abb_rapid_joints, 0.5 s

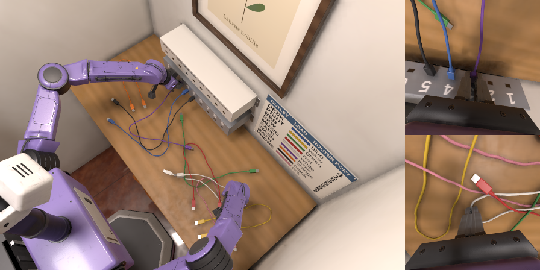R joints 126 15 19 94 -31 -41 33, 551 -204 16, 10 2 -99, -18 98 0, 4. L joints 112 50 56 84 -77 -58 53, 672 328 121, 50 1 -86, -1 100 0, 14. Torso joints 721. Base. Camera 290 -302 1220, 26 31 -91, 78 -63 1
T_ROB_R: MoveAbsJ [126.3,14.7,18.8,94.2,-31.0,-41.0,33.1], vmax, fine, tool0;
T_ROB_R: g_MoveTo 3.6;
T_ROB_L: MoveAbsJ [112.1,50.2,56.0,84.3,-76.8,-58.2,52.6], vmax, fine, tool0;
T_ROB_L: g_MoveTo 13.9;
Set_torso [721.4];
Set_base [0.0,0.0,0.0];

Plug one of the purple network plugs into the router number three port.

T_ROB_R: MoveAbsJ [126.3,14.8,18.7,94.3,-31.0,-40.9,33.1], vmax, fine, tool0;
T_ROB_R: g_MoveTo 0.0;
T_ROB_L: MoveAbsJ [112.3,50.3,55.9,84.6,-76.8,-58.3,52.8], vmax, fine, tool0;
T_ROB_L: g_MoveTo 26.9;
